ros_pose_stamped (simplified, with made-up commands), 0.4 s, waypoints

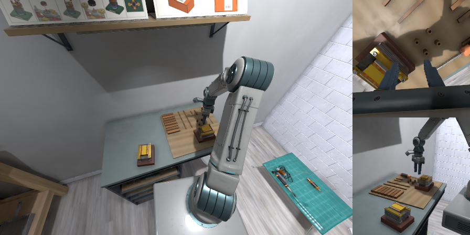R 536 -162 117, 0 -1 -100, 89 -46 1, 46. Base. Camera 2 137 748, 67 -11 -73, -17 -99 0
pose: {position: {x: 0.5362, y: -0.1622, z: 0.1166}, orientation: {x: 0.855, y: 0.519, z: -0.001, w: 0.004}}
gripper: {position: 0.0462}
base: {forward: 0.0000, left: 0.0000, turn_left: 0.000}

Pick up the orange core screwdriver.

pose: {position: {x: 0.6209, y: -0.1990, z: 0.0945}, orientation: {x: 0.950, y: 0.312, z: 0.000, w: 0.003}}
